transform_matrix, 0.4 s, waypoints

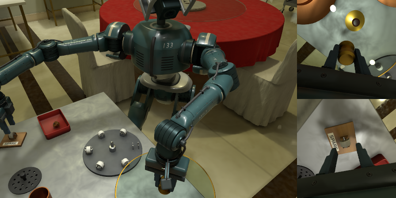R 545 -499 813, -1 0 -100, -90 -43 1, 44. L 628 205 880, 0 -1 -100, 0 -100 1, 34. Base. Camera 1018 291 1491, -76 -27 -60, -33 94 0
right matrix: 0.431 -0.902 -0.008 0.545 -0.902 -0.431 0.004 -0.499 -0.007 0.006 -1.000 0.813; gripper: 0.044
left matrix: 1.000 -0.003 -0.004 0.628 -0.003 -1.000 -0.014 0.205 -0.004 0.014 -1.000 0.880; gripper: 0.034
base: 0.000 0.000 0.000

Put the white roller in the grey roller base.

right matrix: 0.432 -0.902 -0.003 0.549 -0.902 -0.432 -0.008 -0.501 0.006 0.006 -1.000 0.769; gripper: 0.040
left matrix: 1.000 -0.003 -0.002 0.627 -0.003 -1.000 -0.014 0.205 -0.002 0.014 -1.000 0.885; gripper: 0.018
